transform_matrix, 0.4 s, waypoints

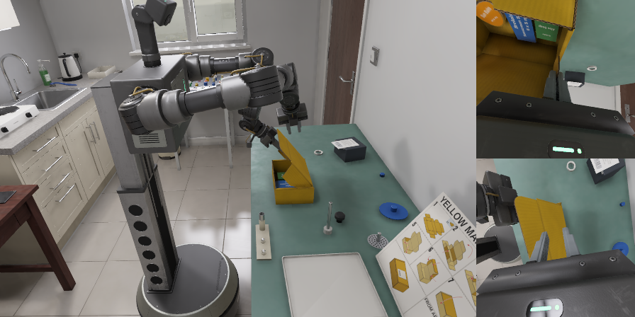R 568 29 287, 16 42 -89, 98 0 18, 28. L 528 136 144, 71 0 -71, 1 100 1, 2. Base. Camera 429 -1123 829, -7 86 -50, 100 5 -7
right matrix: -0.075 0.984 0.163 0.568 0.908 0.000 0.418 0.029 0.411 0.179 -0.894 0.287; gripper: 0.028
left matrix: -0.707 0.008 0.707 0.528 0.015 1.000 0.003 0.136 -0.707 0.013 -0.707 0.144; gripper: 0.002
base: 0.000 0.000 0.000

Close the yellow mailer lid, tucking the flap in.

right matrix: -0.079 0.985 0.153 0.561 0.906 0.007 0.423 0.028 0.416 0.172 -0.893 0.267; gripper: 0.060
left matrix: -0.708 0.007 0.706 0.528 0.011 1.000 0.001 0.136 -0.706 0.009 -0.708 0.143; gripper: 0.003
